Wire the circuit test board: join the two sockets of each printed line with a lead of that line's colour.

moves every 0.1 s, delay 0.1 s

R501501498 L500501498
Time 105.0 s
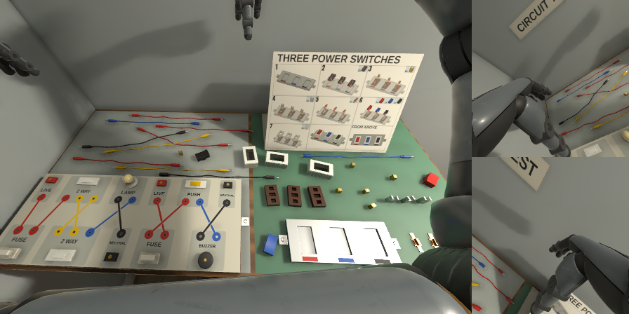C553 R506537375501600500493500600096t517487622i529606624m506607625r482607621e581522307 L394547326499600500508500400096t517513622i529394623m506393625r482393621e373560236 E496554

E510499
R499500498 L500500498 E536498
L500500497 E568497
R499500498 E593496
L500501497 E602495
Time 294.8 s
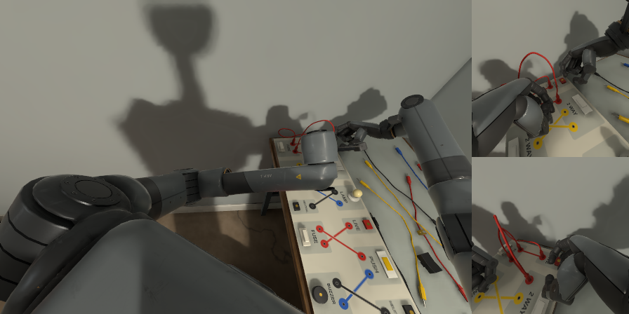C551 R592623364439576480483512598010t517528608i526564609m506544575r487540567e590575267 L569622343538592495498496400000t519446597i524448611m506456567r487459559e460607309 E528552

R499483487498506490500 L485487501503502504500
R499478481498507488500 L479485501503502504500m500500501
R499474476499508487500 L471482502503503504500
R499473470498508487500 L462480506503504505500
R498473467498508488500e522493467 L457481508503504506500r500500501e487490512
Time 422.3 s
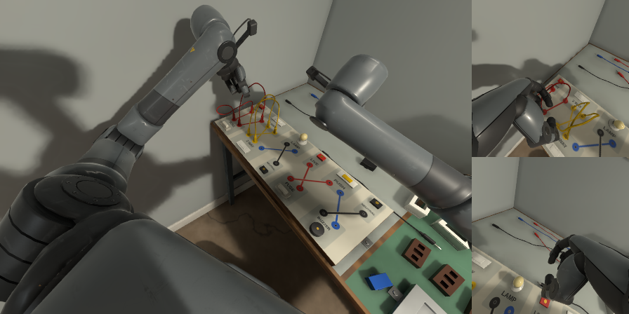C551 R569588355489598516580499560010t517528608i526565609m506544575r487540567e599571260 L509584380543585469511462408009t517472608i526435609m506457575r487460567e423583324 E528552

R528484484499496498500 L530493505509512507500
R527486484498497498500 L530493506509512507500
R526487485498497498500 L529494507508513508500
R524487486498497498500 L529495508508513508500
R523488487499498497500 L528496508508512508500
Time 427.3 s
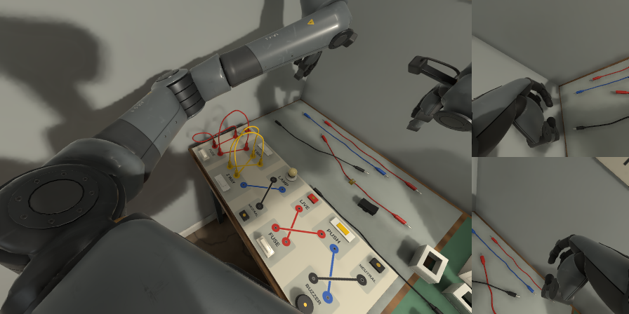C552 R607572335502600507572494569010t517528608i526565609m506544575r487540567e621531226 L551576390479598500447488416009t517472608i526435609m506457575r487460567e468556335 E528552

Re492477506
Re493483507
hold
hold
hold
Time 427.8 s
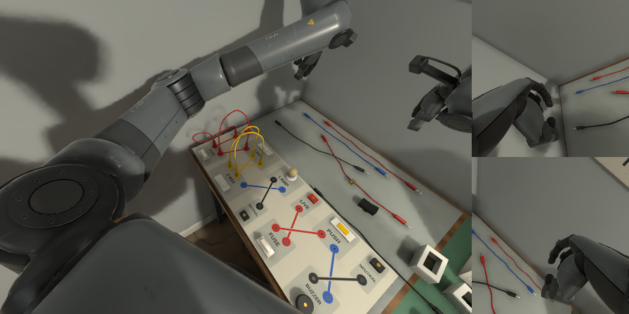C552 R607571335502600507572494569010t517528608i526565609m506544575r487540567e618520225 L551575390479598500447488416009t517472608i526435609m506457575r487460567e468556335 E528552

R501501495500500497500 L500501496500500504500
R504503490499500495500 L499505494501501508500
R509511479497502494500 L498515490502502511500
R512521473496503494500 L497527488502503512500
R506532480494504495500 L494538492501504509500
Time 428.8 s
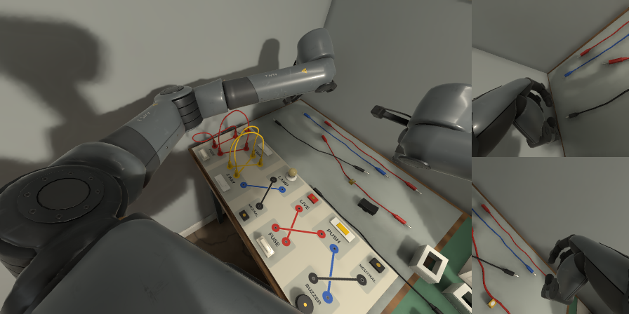C552 R608595328512599490577497563010t517528608i526565609m506544575r487540567e619527232 L546600390462592507443482420009t517472608i526435609m506457575r487460567e465565333 E528552

R488531513491504504500 L492527510502503493500e490510498
R493521507492503503500 L495519505501502493500e493508498
R497510502496502502500 L498509501501501495500
R499503499
hold
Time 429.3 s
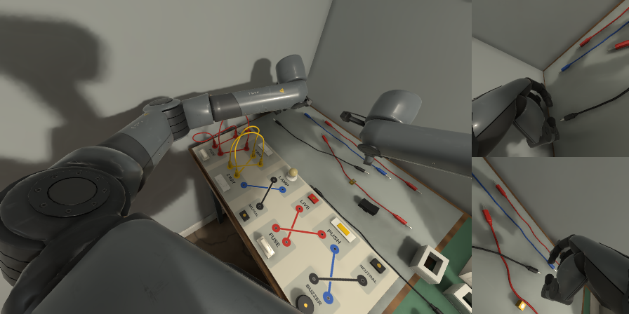C552 R603609334506597475581510558010t517528608i526565609m506544575r487540567e614532247 L543613395472595510438490422009t517472608i526435609m506457575r487460567e457572332 E528552

hold
hold
hold
L499500498
R500499498 L499499497
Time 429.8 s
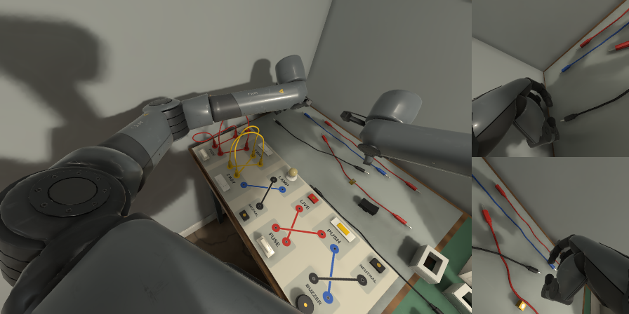C552 R603609334505597475581510558010t517528608i526565609m506544575r487540567e614533247 L543613395472596511438491422009t517472608i526435609m506457575r487460567e457572332 E528552

hold
hold
hold
R499505500497498493500
R498510502494497486500
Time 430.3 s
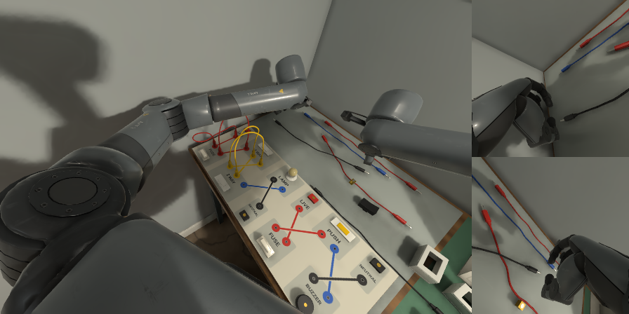C552 R603609334507597475581509558010t517528608i526565609m506544575r487540567e614532247 L543613395472596511438491422009t517472608i526435609m506457575r487460567e457572332 E528552

R496513504493497484500 L498501499
R496514504493497484500e478511533
R497516503493497484500e476511532
R497517503493497484500
R497517501493496484500
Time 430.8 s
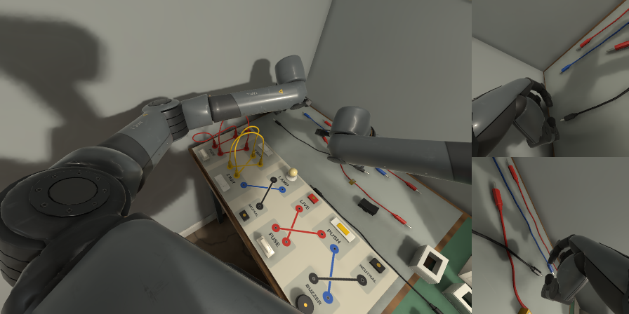C552 R603616336536586463578494562010t517528608i526565609m506544575r487540567e606536261 L543613395472596511438491422009t517472608i526435609m506457575r487460567e457572332 E528552

R497515500494496485500
R498513500496498490500 L499500499
R499512499
R500510498
R500508498
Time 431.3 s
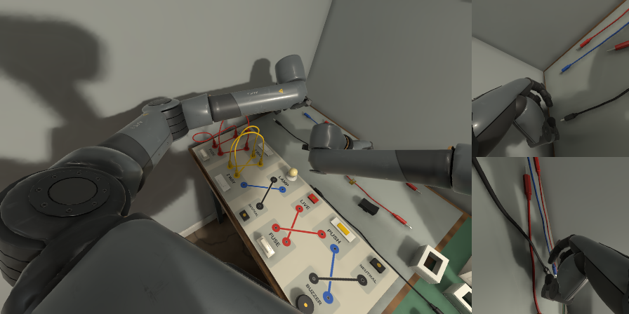C552 R603623336552575459574485566010t517528608i526565609m506544575r487540567e598542269 L543613395472596511438491422009t517472608i526435609m506457575r487460567e457572332 E528552

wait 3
R499503498
R499504498
Ri500499501
hold
Rt501503499i500496499m500500499r500500499
R499505498t501507497i499494497m500500497r500500497
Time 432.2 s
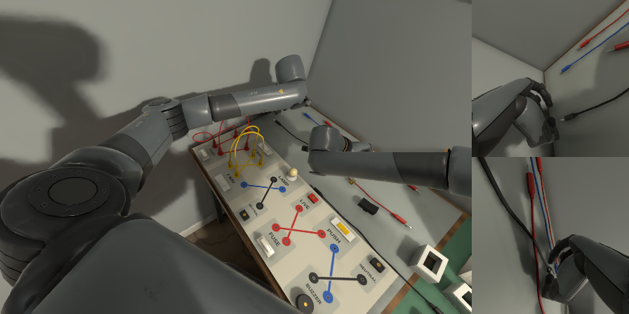C552 R603625337552575459574484566009t517528608i526565609m506544575r487540567e598544270 L543612395472596511438491422009t517472608i526435609m506457575r487460567e457572333 E528552

R499504498t501508497i499493497
R500502498t501508497i499492497m500500497r500500497
R500500497m500500497r500500497
R500500497t501505499i500494499m500500497r500500497
Rt500504499i499495499m500500497r500500497
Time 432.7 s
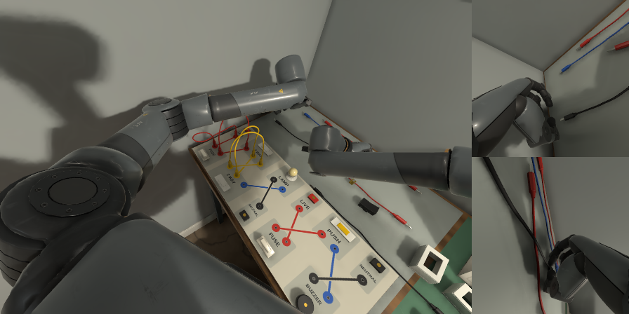C552 R603625336552575459574485566000t518536605i525559606m506544570r487540562e598544269 L543613395472596511438491422009t517472608i526435609m506457575r487460567e457572332 E528552

Rt500502500i500497500m500500497r500500497
R501501498t501503499i500496499m500500497 L500501498
Rt501505498i500495498m500500497r500501498
Rt501506497m500500497
R500501498t501507497i500494497m500501498r500501499 L499500499
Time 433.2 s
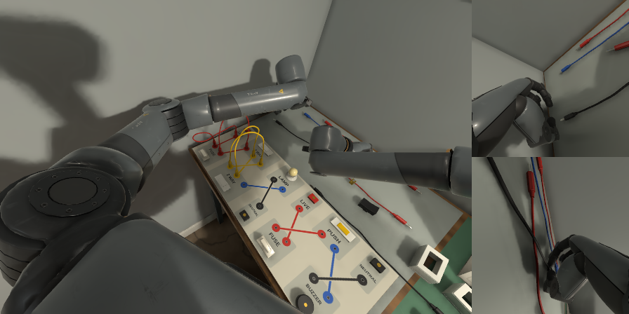C552 R603625336552575459574485566000t518536606i525558607m506544565r487541558e598544269 L543613395472596511438491422009t517472608i526435609m506457575r487460567e457572332 E528552

Rr500501499
Rt501509496i499492496r500501499
Rr500501499
R500499498501500501500t502509496
R500488499504501503500i499491496
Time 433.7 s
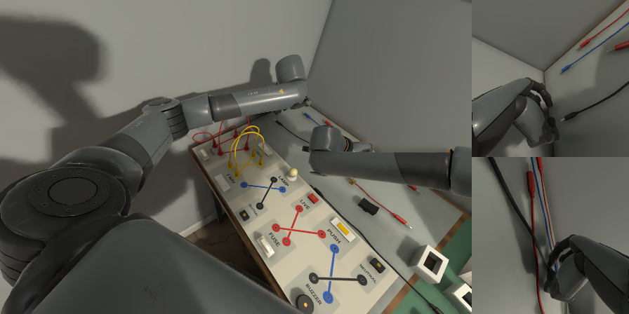C552 R603625336552575459574485566000t517536606i525558607m506545564r486543556e598544269 L543613395472596511438491422009t517472608i526435609m506457575r487460567e457572332 E528552

R499477501507501506500t502508497i499492497e506487494
R498472502510501510500t501504498i499495498m500500499
R497475502511500513500t501503499i500496498
R497483499511500514500
R498492495510499514500
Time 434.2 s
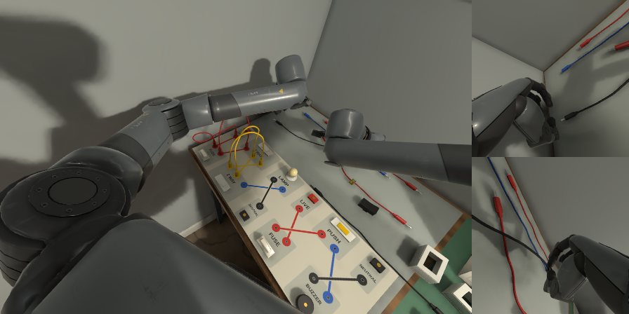C552 R602613338537588472577488563000t517536607i525557609m506545563r486543556e605536262 L543613395472596511438491422009t517472608i526435609m506457575r487460567e457572333 E528552

R500498495508499513500t501505498
R500500496505499511500
R499501497503499506500
R499501498501500502500
hold
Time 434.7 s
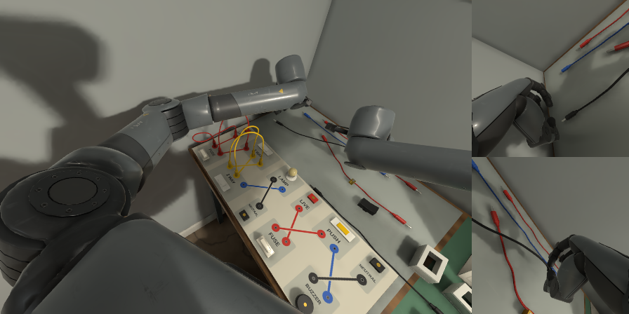C552 R601613337521596482577495564000t517536607i525558609m506545563r486543556e612534251 L543613395472596511438491422009t517472608i526435609m506457575r487460567e457572333 E528552

hold
hold
hold
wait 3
L499504497506499503500
L500508495512499505500
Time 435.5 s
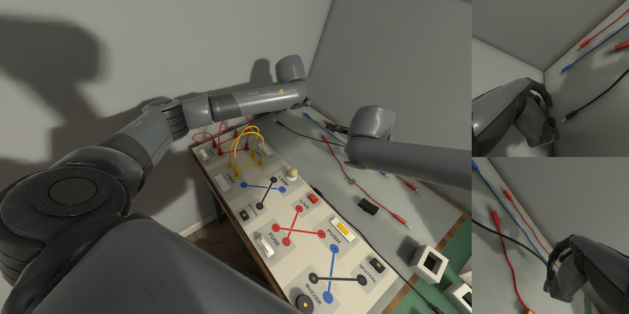C552 R601613337520596482577495563000t517536607i525558609m506545563r486543556e612534251 L543613395472595512438491422009t517472608i526435609m506457575r487460567e457572332 E528552

R500501498 L502512493514499506500
L502513492515499506500
L502514493515499506500
Ri499495497 L501515494515499506500
L501515495515499506500
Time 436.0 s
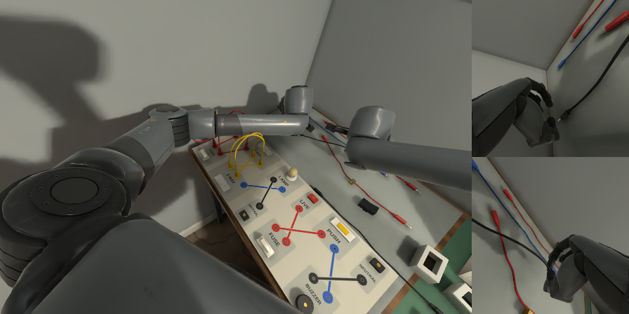C552 R601613337520596482577495563000t517536607i525558609m506545563r486543556e612534251 L544619393461585536440506420009t517472608i526435609m506457575r487460567e458576331 E528552

L500514496514499505500
R500500498 L501512497508500503500
L500511498
L499510499
L499508498500500500500
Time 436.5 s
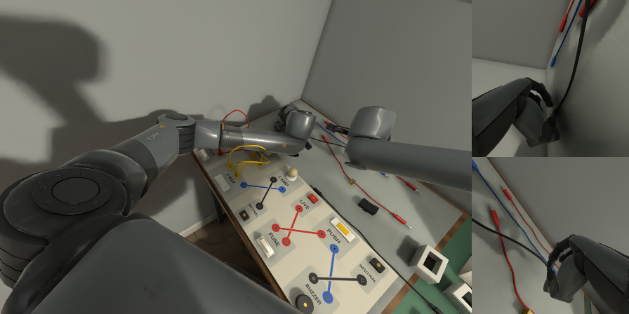C552 R601613336520596482577495563000t517536607i525557609m506545563r486543556e612534251 L544625392456576548440515422009t517472608i526435609m506457575r487460567e461580329 E528552

L499505499
hold
hold
hold
L499502499t500496500i499505500
L498501499
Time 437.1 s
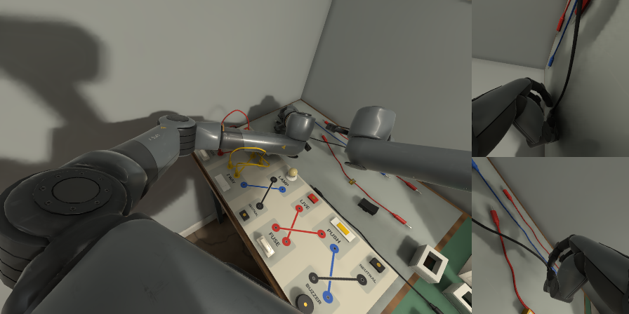C552 R601613336520596482577495563000t517536607i525557609m506545563r486543556e613534251 L544626393456576548440515421009t517472608i526436609m506457575r487460567e462580329 E528552

hold
Lt500498500i499505500
Li499505500
Rt502504499 Lt500498500i499505500
Lt500496500i499505500
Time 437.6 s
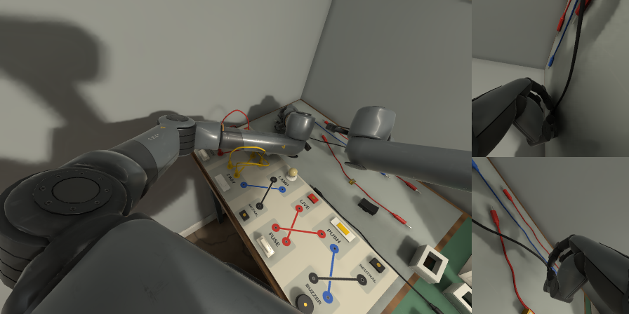C552 R601613336520596482577495563000t517536607i525557609m506545563r486543556e613534251 L544626393456576548440515422001t517467608i525443609m506457575r487460567e461580329 E528552

Li500501500
R499500499 Lt501497498i500503498m500500499r500500499
Lt502494496i500507496m500500497r500500497
Lt502491494i499511493
R499501499 Lt502491495i499510494m500500497r500500497
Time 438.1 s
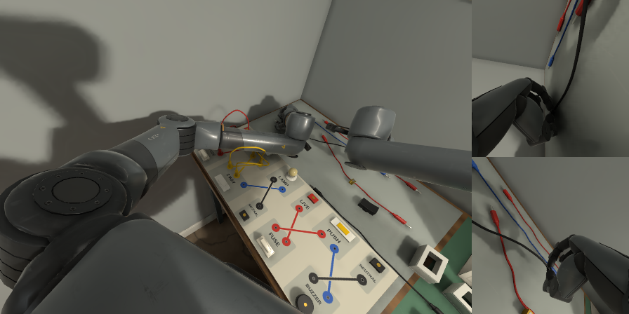C552 R601613336520596482577495563000t518536608i525557608m506545563r486543556e613534251 L544626393456576548440515422000t517465608i525444609m506456573r487460565e461580329 E528552

L498501499500499500500t502490495i499511494m500500497r500500497
R499499499 L498495498498497497500m500500497r500500497
R499497499502500502500 L499487498496496493500m500500497r500500497e504495502
R499491499505501505500 L501480498495494490500t502493497i499508496m500500497r500500497e504492503
R498485498507501507500 L502476496495492488500t502496498i500505497m500500497
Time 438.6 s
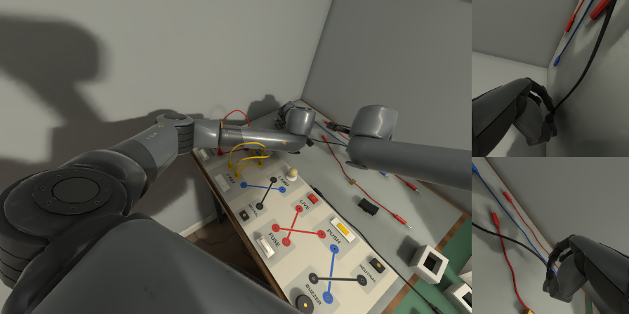C552 R601612336518597484577496563000t518536608i525557608m506545563r486543556e613534250 L544623392459580543445516418000t516465608i525445609m506456569r487460560e461579329 E528552

R496481499509501508500e505495489 L503474495494491486500m500500497r500499498
R495480500509502509500e504494490 L504476494494492486500m500500497r500499498
R493479501508502509500e503494491 L503477493494492487500m500499498
R491478502508502508500 L503478492494492487500
R491478503508503508500 L503478491494492486500m500499499r500499499
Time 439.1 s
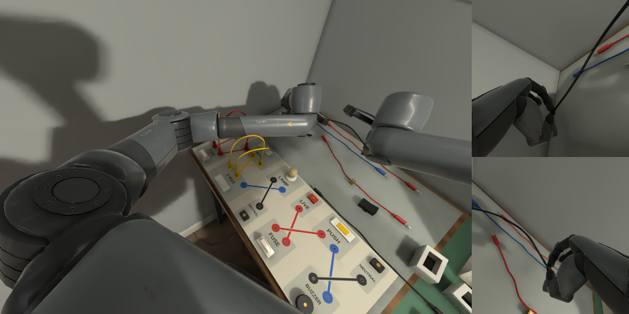C552 R598601338502600499580499560000t518536608i525557608m506545563r486543556e616530242 L547610389476593528463518409000t517466608i525445609m506456564r487459557e460578330 E528552

R490477504508503508500 L502478491494492486500
R489478505507502507500 L500479490494492486500
R489478506507503507500 L498478490495492486500
R488478507507503507500 L496478490495493487500
R488478508507503507500 L494478490494493487500
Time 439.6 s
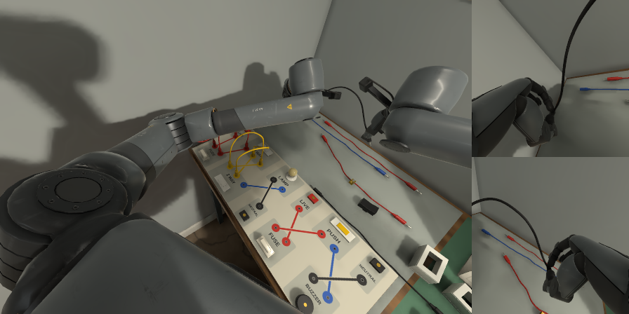C552 R592588342488598514583502556000t518536608i525557608m506545563r486543556e618528237 L548598384499599516482515403000t517466608i525445609m506455564r487458556e458579329 E528552

R488479509507503507500 L492478490494493486500
R489481510506503507500e496497509 L490479490494493485500
R489482510506504506500e495497511 L489480491495493486500
R489483510506504506500e495499511 L488481492495493486500
R490486510506504506500 L488483492494493486500e493506497
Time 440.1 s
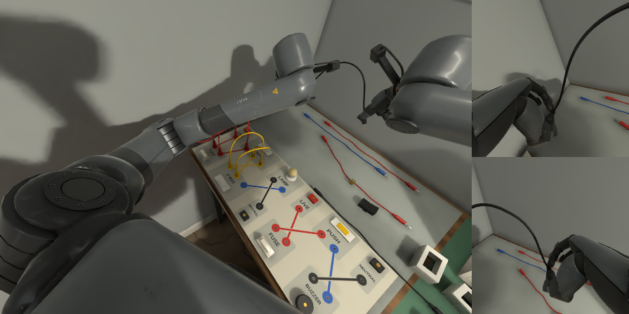C552 R585577348477594526586507551000t518536608i525557608m506545563r486543556e617525238 L544586379524597507499507400000t517466608i525445609m506455564r487458556e454583328 E528552

R492488509506504505500 L488484492494494485500
R493491507506505504500 L489487494494494485500
R494493506506505504500 L490491495494495486500
R496495504505504504500 L494494496495496488500
R498499501503503503500 L497497498496496491500
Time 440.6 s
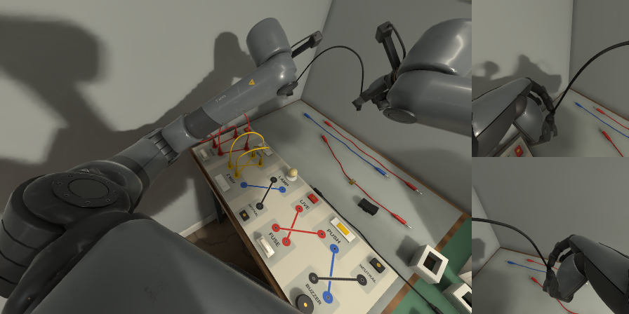C552 R581571353471588538589510545000t518536608i525557608m506545563r486543556e616525240 L540578376550587501511495401000t517466608i525445609m506455564r487458556e448589324 E528552

L499500498498498495500
hold
L499500499
hold
hold
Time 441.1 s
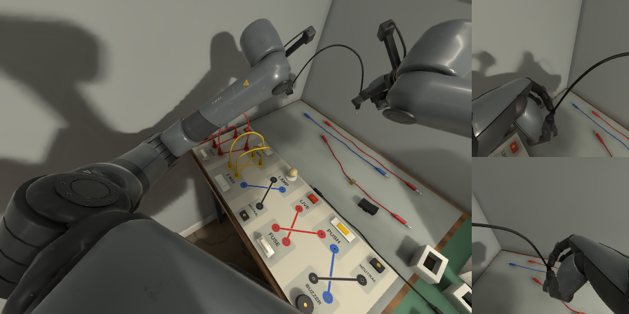C552 R581571354470587541590511543000t518536608i525557608m506545563r486543556e616526240 L539578376555583500513491401000t517466608i525445609m506455564r487458556e448591322 E528552

hold
B497500499
Rt500505498 B488500496
R499499498 B475500490
B462501483
B452501478
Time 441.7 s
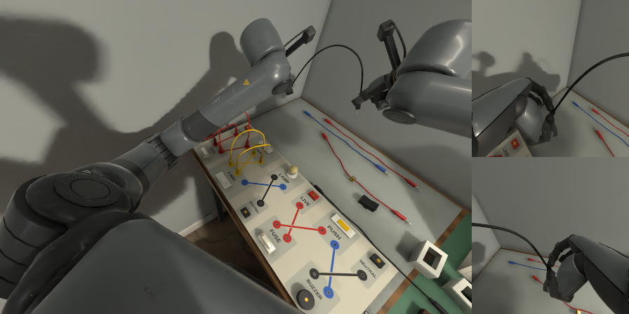C552 R581572353470587540590511543000t518536608i525557608m506545563r486543556e615525238 L539579376555583499513491401000t517466608i525445609m506455564r487458556e447591320 E528552

R498495489 B445501479
L497496492 B440501479
B438501476
R500502503500501500500 B439501476
Rm500500501 Lr500499500 B443501480
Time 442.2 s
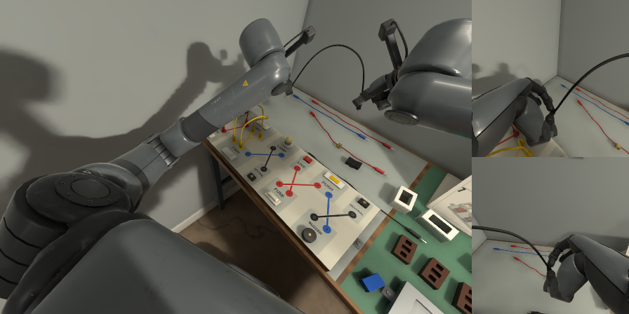C551 R581569354471586542590510543000t517536608i525557608m506545563r486543556e616526243 L540576377556583501513493401000t517466608i525445609m506455564r487458556e448592326 E528552

R495507513 B451501480
B460501484
L506503501 B472500489
B485500493
B495500501
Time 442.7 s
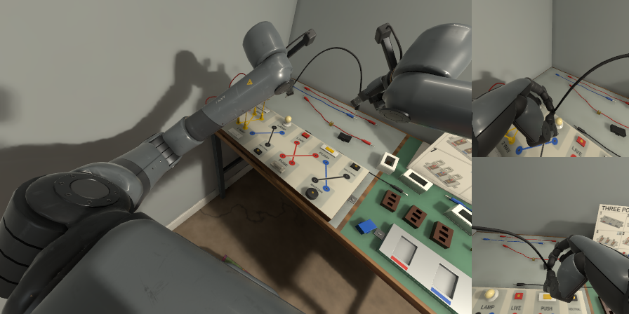C551 R583571357471586541590510542000t517536608i525557608m506545564r486543556e618528246 L542578380556583500513492401000t517466608i525445609m506455564r486457556e451592326 E528552

B500500517
R496502504 B501500537
R497501501500499500500 L497501500 B501500552
L497499499 B500500554
B500500545
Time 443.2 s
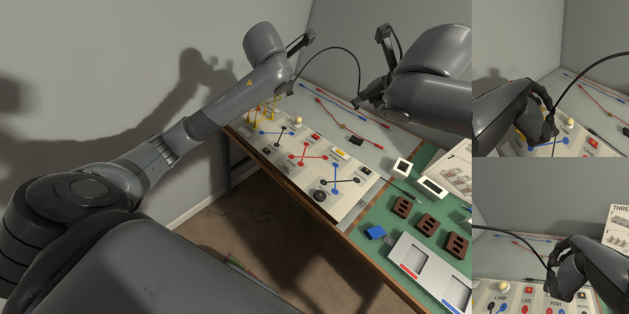C551 R583571357470586541590511543000t517536608i525557608m506545564r486543556e617527245 L541579379555583500513491401000t517466608i525445609m506455564r486457556e450592325 E528552

L500501500 B500500527
L502501499
R504501498 L504501498
hold
hold
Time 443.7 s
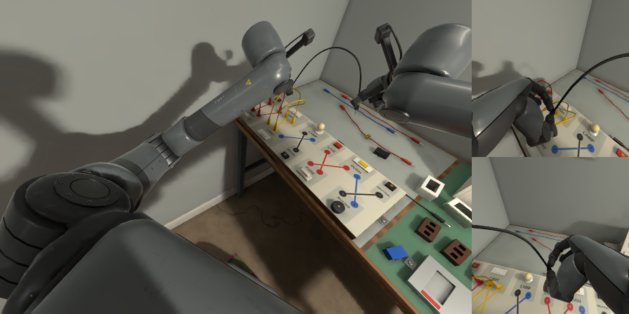C551 R583571357470586541590510543000t517536608i525557608m506545564r486543556e617527245 L541579379555583500513491401000t517466608i525445609m506455564r486457556e450592326 E528552

hold
hold
R500501500
hold
hold
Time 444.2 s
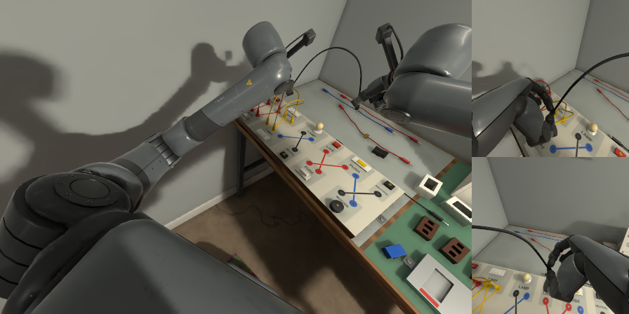C551 R583571357470586541590510543000t517536608i525557608m506545564r486543556e617528245 L541579379555583500513491401000t517466608i525445609m506455564r486457556e450592326 E528552

hold
R504505503502497502500 L502492500499499498500
R510512506505494504500 L507482499499497495500
R520523510507493505500 L518475497499496493500i499506496
R527533515508492506500 L527473497498496493500
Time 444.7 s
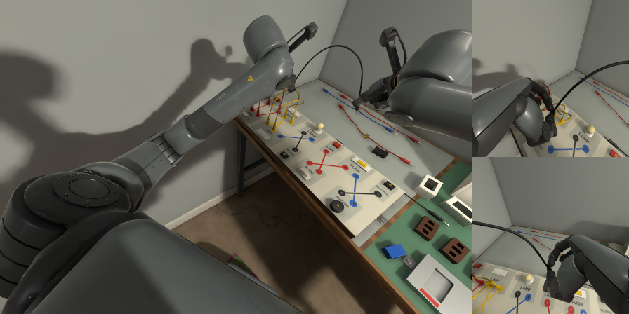C551 R585573358466584542587511547000t517536608i525557608m506545564r486543556e619530243 L543575379558581500514490402000t517466608i525445609m506455564r486457556e453591326 E528552

R529539517507492507500t501506497i499494496 L530480498499496493500
R527541516507492507500t502507497i500493496e504523498 L529491498499496493500
R524543515508492507500t502508496i500492495e503522498 L527506497499496494500
R522543513509492507500t502509495i499491494 L524520496500496494500
R517538510508492507500t502511495i499490494 L519535497501497494500
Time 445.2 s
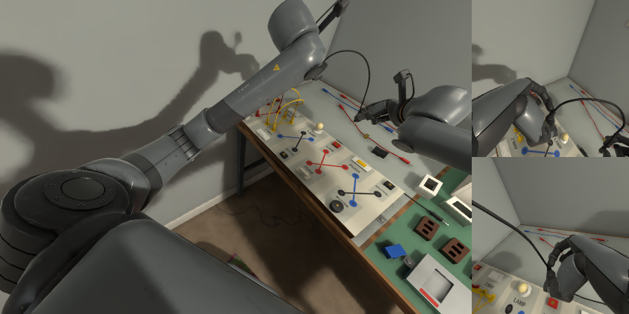C551 R598593367450573546577514562000t518536608i525557608m506545564r486543556e622542241 L558567378568573503520486403000t517466608i525445609m506455564r486457556e465588328 E528552

R512530507507493507500 L513545498501497495500e493520486
R506522505506494506500 L507550498500498496500e489521485
R503514503505495505500t502509496i499491495 L503550499500498497500e488520484
R502509501504495505500t501505497i499494496m500500499 L502550499501498497500t501494498i500505498e489519484
R502505500504496504500i499494497 L502549499e489517485
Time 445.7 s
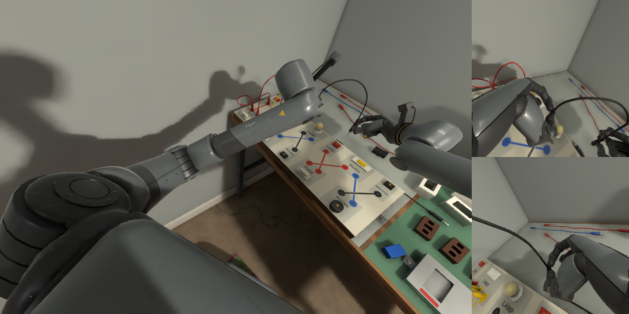C551 R604607371435560547567515573000t517536608i525557609m506545564r486543556e621551243 L565590377573568507524485404000t517466608i525445609m506455564r486457556e462599320 E528552

R501502500 L501543499500500498500
Rt501504498i499495497 L500532500
L499518500
L499506500500499500500
hold
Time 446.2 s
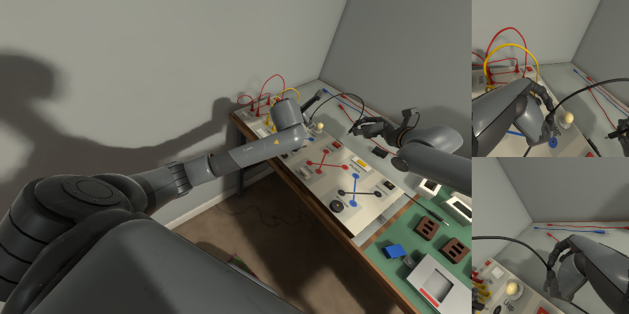C551 R604607371432556547563514576000t517536607i525557609m506545563r486543556e620549245 L565609377575566508524485404000t516466608i525445609m506455564r486457556e458606313 E528552

hold
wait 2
R500501500 L501501500
R500501501 L502500501
hold
L500501500
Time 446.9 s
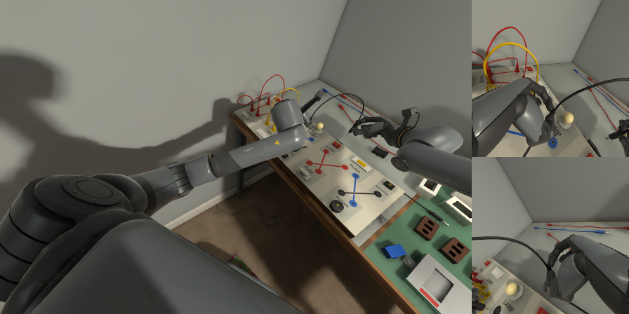C551 R604607371432556547564514576000t517536607i525557609m506545563r486543556e620549245 L566609377575566509525485404000t516466608i525445609m506455564r486457556e459606313 E528552

hold
hold
hold
L500509500t502493497i500507496
L499516500
L499515500
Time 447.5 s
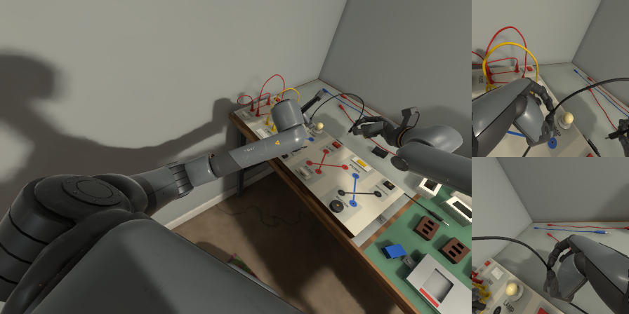C551 R604607371432556547564514576000t517536607i525557609m506545563r486543556e620548245 L566610377575566509525485404000t516466608i525445609m506455564r486457556e458606313 E528552

L499510501501500500500
L498508501
L498506501
L498505501
L499504501500500501500
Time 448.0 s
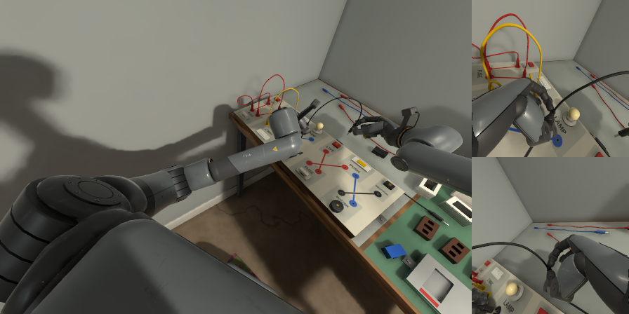C551 R604607371432556547564514576000t517536607i525557609m506545563r486543556e620548245 L565616377575566509525485404000t516466608i525445609m506455564r486457556e457608311 E528552

L500502500499500508500e504492510
L500500500499500514500
L499500500500500510500t502492496i500508495
Lt501492497i499507496
L499501500500500501500
